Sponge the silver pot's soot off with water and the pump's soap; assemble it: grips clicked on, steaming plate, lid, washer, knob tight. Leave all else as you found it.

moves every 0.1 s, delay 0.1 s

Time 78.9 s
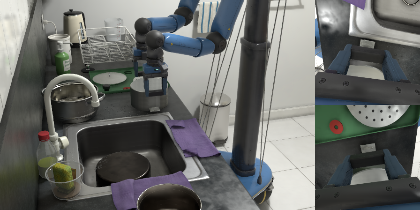C525 R482659671500600500597500522063e532604734 L495659614500600500403500477063e562616655

R506500513 L506500513 B509511499
R506500514 L507499513 B509511499
R506499513 L507499514 B509512500
R507499513 L506500514 B509512500
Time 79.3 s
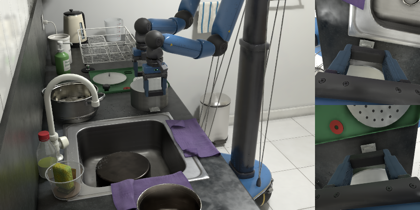C525 R482659671500600500598500522063e532608733 L495659614500600500403500477063e563618653

R507500512 L506500512 B509511499
R505500511 L506500511 B508510499
R505500511 L505500511 B507509500
R504500510 L505499509 B506508500
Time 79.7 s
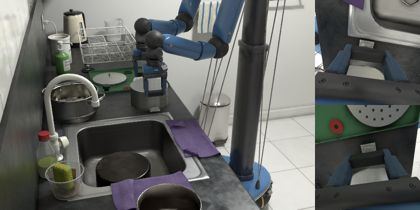C525 R482659671500600500598500522063e533611732 L495660614500600500403500477063e564620650

R504500508 L504499507 B505506500
R503499505 L503499506 B503504500
R501499503 B502502500
hold
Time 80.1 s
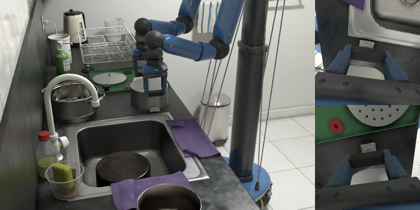C525 R482659670500600500598500522063e533613731 L495659613500600500403500477063e564620648

hold
hold
hold
L500500500
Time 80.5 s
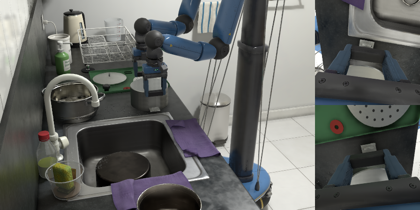C525 R482659671500600500598500522063e533613731 L495659614500600500403500477063e564620648

hold
hold
hold
R501503500 L500503501
R501508499 L500508503
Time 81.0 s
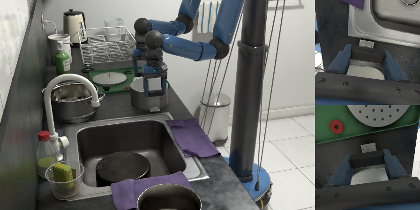C525 R482660671500600500598500522063e533613731 L495660614500600500403500477063e564620648

R501515498 L500516505
R502520497 L499521505
R502522497 L499522505
R501520497 L499520505
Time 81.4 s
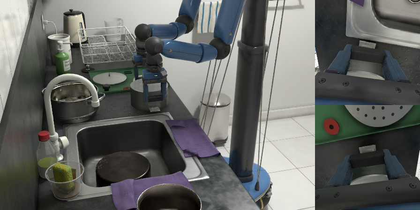C525 R482667670500600500598500522063e533613731 L495667616501600500403500477063e566621649

R501516498 L500516504
R501513499 L500513502
R501511500 L500511500
R500510500 L500510500
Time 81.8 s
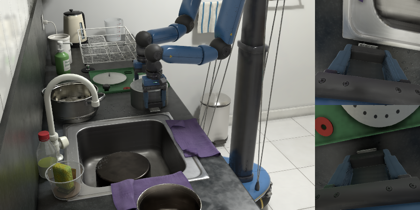C525 R483674669500600500598500522063e533613731 L494675617500600500403500477063e567621650

R500510500 L500510500
R500511500 L500511500
R500510501 L500510500
R500512501 L501514500
